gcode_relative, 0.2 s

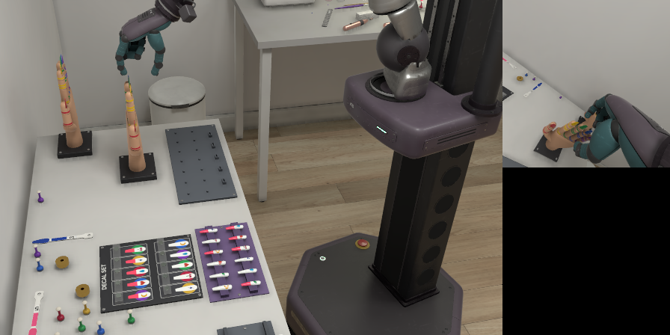R 614 -182 1044, 8 -8 -99, 96 -27 10, 32, tips 15 14 124, 15 79 126, 7 43 74, -10 40 66, -22 39 60. Base. Camera 922 966 1629, -37 -72 -58, -90 44 1

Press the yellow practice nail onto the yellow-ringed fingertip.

G91 G1 X-26.4 Y6.5 Z5.0 A-3.7 B2.9 C-2.5 S31.5
